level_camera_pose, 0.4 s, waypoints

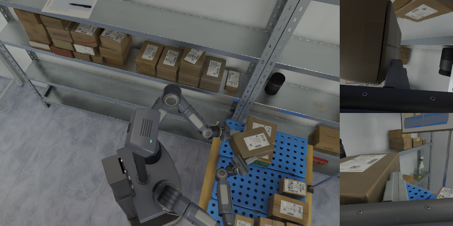R 520 1478 527, 89 -3 45, 45 -1 -89, 0. L 439 1474 689, 93 35 13, -16 6 99, 0. Base. Camera 2583, 2 87 49, 100 -2 0
R630870382589497545545499411000 L610868422593535513484506599000 B500500500

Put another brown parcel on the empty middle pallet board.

R629880370597495524524499403000 L621878406593533484515507599000
